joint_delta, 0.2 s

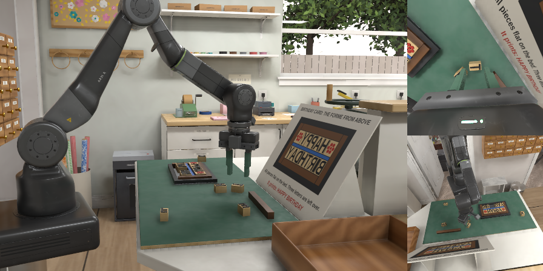R joints 7 43 80 0 57 -44, 582 -128 71, 0 0 -100, 61 -79 0, 42. Torso joints 482. Camera -27 -1054 355, 46 87 -16, 88 -47 0

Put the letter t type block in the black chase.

R500503501500496500500
